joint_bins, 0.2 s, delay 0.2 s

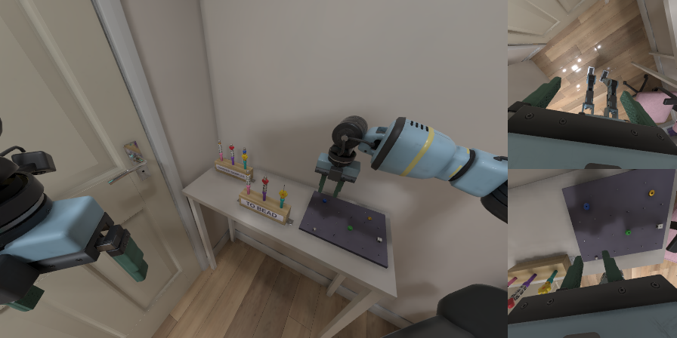R joints 111 59 -83 96 -92 93 -100, 523 -363 949, 1 0 -100, -68 -73 0, 36. L joints 154 44 -99 130 122 -87 83, 329 160 1097, 0 0 -100, 0 -100 0, 110. Torso joints 418. Base. Camera 192 -22 1340, 78 -20 -59, -25 -97 0

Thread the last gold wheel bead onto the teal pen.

118 145 128 123 126 117 108 83 128 128 128 128 128 128 128 255 128 128 128 128
